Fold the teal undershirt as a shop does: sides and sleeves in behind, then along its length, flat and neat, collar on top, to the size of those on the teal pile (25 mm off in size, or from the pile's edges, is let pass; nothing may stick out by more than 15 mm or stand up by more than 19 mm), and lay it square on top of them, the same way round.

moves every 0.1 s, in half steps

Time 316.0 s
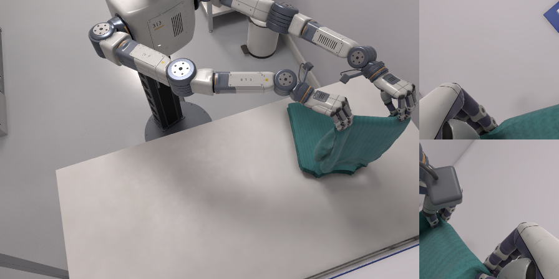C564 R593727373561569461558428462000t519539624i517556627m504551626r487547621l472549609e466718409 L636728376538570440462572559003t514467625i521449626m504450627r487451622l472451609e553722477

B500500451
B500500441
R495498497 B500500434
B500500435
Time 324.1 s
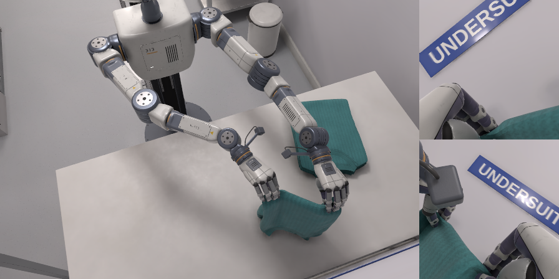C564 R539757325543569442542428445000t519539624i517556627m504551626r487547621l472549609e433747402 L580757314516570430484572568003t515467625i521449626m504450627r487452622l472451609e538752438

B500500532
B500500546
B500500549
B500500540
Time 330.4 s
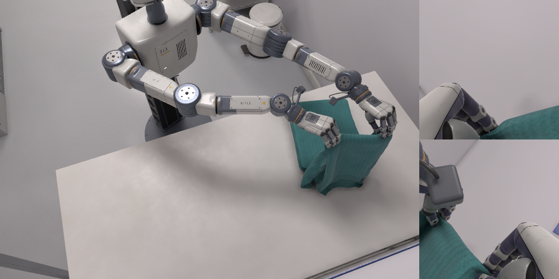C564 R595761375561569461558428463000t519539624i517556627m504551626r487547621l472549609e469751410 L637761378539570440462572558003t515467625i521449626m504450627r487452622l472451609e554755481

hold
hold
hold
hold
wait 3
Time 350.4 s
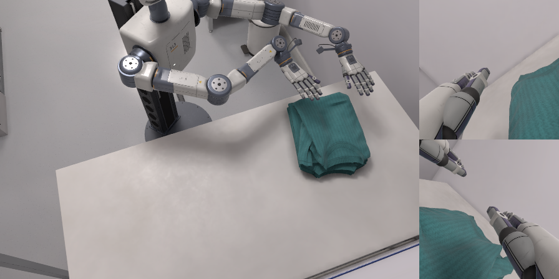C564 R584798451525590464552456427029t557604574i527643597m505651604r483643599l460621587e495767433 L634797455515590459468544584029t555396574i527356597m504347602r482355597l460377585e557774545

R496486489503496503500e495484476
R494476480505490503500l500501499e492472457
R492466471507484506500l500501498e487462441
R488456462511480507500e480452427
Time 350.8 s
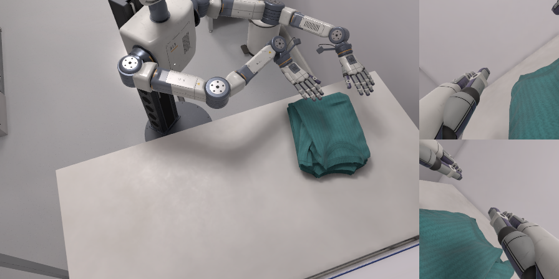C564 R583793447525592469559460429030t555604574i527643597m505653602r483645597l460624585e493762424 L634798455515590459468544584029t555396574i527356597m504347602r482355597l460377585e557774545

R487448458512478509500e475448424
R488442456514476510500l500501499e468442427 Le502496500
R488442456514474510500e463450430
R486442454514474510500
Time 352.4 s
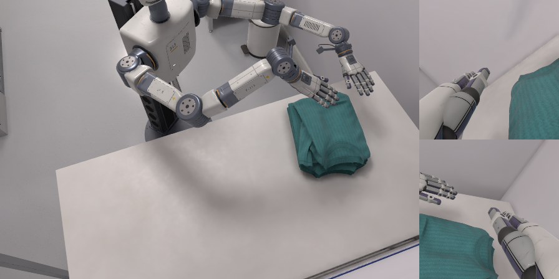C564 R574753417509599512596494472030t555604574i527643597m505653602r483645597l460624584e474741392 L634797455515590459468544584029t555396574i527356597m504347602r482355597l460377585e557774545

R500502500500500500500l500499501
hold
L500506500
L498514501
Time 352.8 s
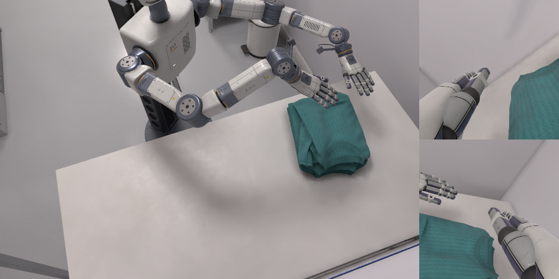C564 R574753417509599512596494472030t555604574i527643597m505653602r483645597l460623585e474741392 L634798455515590459468544584029t555396574i527356597m504347602r482355597l460377585e557774545

L495524505
L494536509500502500500
L491546510500504500500
L489556510500504500500
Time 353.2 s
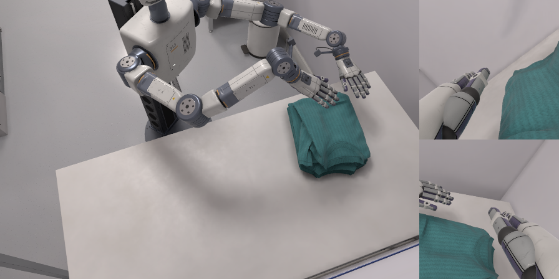C564 R574753417509599512596494472030t555604574i527643597m505653602r483645597l460623585e474741392 L632805456515590459469544584029t555396574i527356597m504347602r482355597l460377585e556778547

L489556510498504500500
L489558512498504500500
L491556512498504500500
L491550510500504500500
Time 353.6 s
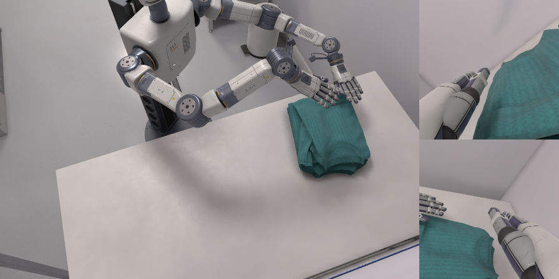C564 R574753417509599512596494472030t555604574i527643597m505653602r483645597l460623585e474741392 L630817459514589457472545585029t555396574i527356597m504347602r482355597l460377585e554785549

L492540508
L493530504500502500500
L495518503
hold
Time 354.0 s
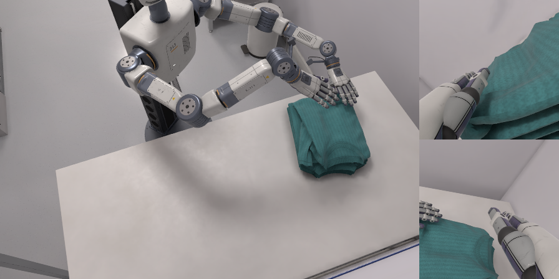C564 R574753417509599512596494472030t555604574i527643597m505653602r483645597l460623585e474741392 L629824460513589457473545585029t555396574i527356597m504347602r482355597l460377585e552789549

hold
hold
L500502500
L500508500
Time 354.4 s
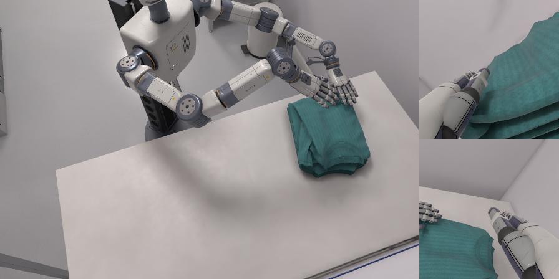C564 R574753417509599512596494472030t555604574i527643597m505653602r483645597l460623585e474741392 L628825460513589457473545585029t555396574i527356597m504347602r482355597l460377585e552789549

L500512500
L500512500
L500512500e500498498
L500512500
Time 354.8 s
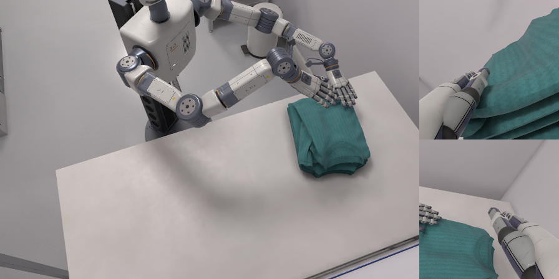C564 R574753417509599512596494472030t555604574i527643597m505653602r483645597l460623585e474741392 L628827460513589457473545585029t555396574i527356597m504347602r482355597l460377585e552790549

L502510500
L500512500
L500512500
L500512500
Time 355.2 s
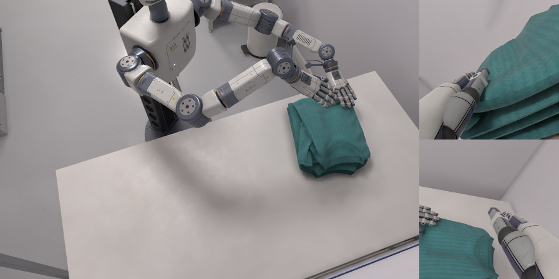C564 R574753417509599512596494472030t555604574i527643597m505653602r483645597l460623585e474741392 L629830460513589457473545585029t555396574i527356597m504347602r482355597l460377585e552790548

L500510500
L500510500
L500512500
L500512500
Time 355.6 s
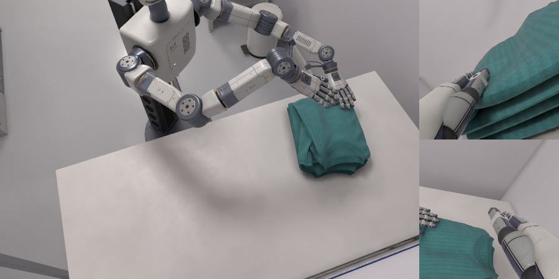C564 R574753417509599512596494472030t555604574i527643597m505653602r483645597l460623585e474741392 L629832460513589457473545585029t555396574i527356597m504347602r482355597l460377585e551791547

L500512500
L500512500
L500512500
L500512500
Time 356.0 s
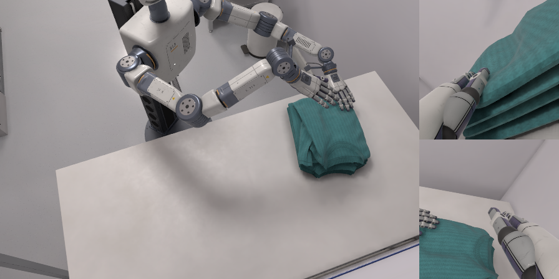C564 R574753417509599512596494472030t555604574i527643597m505653602r483645597l460623585e474741392 L629834460513589457473545585030t555396574i527356596m504346602r482355597l460377585e551792546

R500500500 L500514500
L500514500
L500512500i500501501
hold
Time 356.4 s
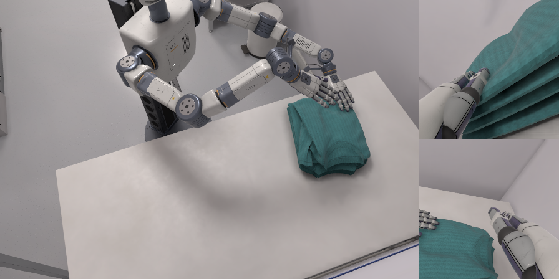C564 R574753417509599512596494472030t555604574i527643597m505653602r483645597l460623585e474741392 L629836460514589456473546585030t555396574i527355595m505346601r482355597l460377585e551793545

Li500502502
Li500503503m500502502r500501501
Lt501501501
L500502500
L500496500
L500484500i499503503m499501502
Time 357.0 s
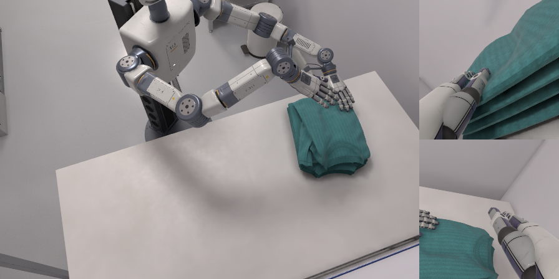C564 R574753417509599512596494472030t555604574i527643597m505653602r483645597l460623585e474741392 L629835460513589456473546585030t556396575i527356596m505347602r482355597l460377585e551793545

L500470500
L500458500m500501501
L500454500t500499500i500499500m500500499
L500456500i501498499
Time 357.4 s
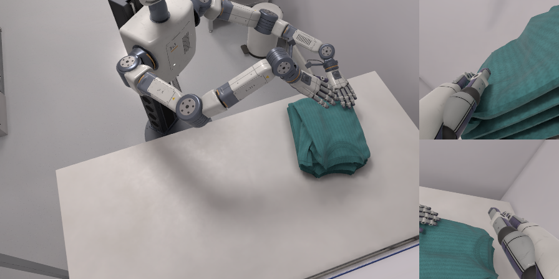C564 R574753417509599512596494472030t555604574i527643597m505653602r483645597l460623585e474741392 L629829460513589457473545585028t556397575i526359599m504348604r482355598l460377585e552790548

L500462500i501498499
L500470500e508482510
L500478500t499499500i500500499
L500488500t498499500i500499498
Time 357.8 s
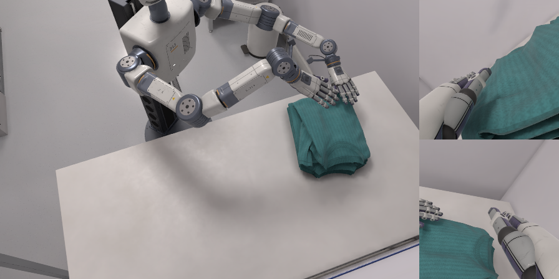C564 R574753417509599512596494472030t555604574i527643597m505653602r483645597l460623585e474741392 L628821460513589457473545585030t557397574i527357597m504347602r482355598l460377585e553787550

Lt499499500
L502498500i500498497
hold
L500500500t499500500
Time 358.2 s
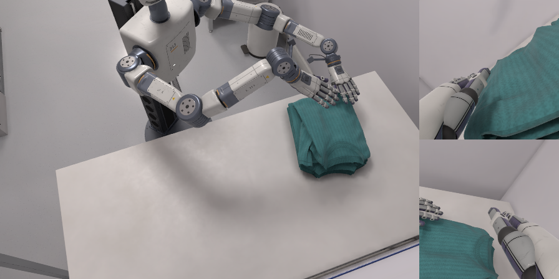C564 R574753417509599512596494472030t555604574i527643597m505653602r483645597l460623585e474741392 L629820460513589457473545585028t556396574i527358599m504347602r482355598l460377585e553786550

Rt504498501i499498502m500499501 Lt501500500i500498497
Rt519481512i496491510m499482514r500491508l500498502 Lt501500500
Rt522452530i492479518m499429522r502453523l502482514
Rt499424544i490471521m501399490r505410505l511439515 Lt499500500
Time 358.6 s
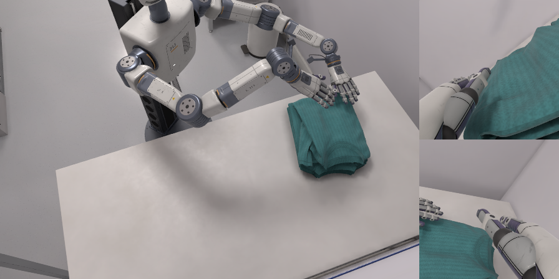C564 R574753417509599512596494472030t573586586i523634607m504627620r483629610l461618590e474741392 L629820460513589457473545585029t557396574i526359600m504347602r482355598l460377585e553787550

Rt456410539i492471516m502417460r507411465l517421485 Lt501500500
Rt445430521i496484508m503462456r506446450l514441461 Lt499500500
Rt459459504i499493503l511477464
Rt483482497m500498493l505498485 Lt499500500
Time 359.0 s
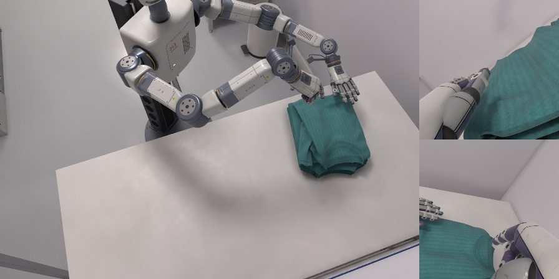C564 R574753417509599512596494472066t525495625i515606623m506544579r490540572l478539566e474741392 L629820460513589457473545585028t555396574i526359600m504347602r482355598l460377585e553787550

Rt490493498m500499495r500500494l502500494
Rl501501496
R501504494502502500500t495515501i500488502
R504510482502506499500
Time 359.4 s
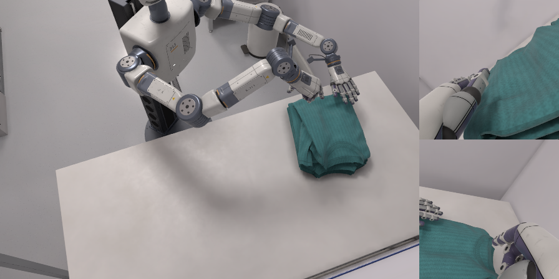C564 R574754417509599512596495472067t516491624i515603625m506543575r490540566l479539560e474741392 L629820460513589457473545585028t555396574i526359600m504347602r482355598l460377585e553787550

R510518467503510497500t499513501i500487501
R515528452506514493500t500510500i500489500
R518538443508518492500t500511500i500489500
R519546437508524492500t500511500i500489500
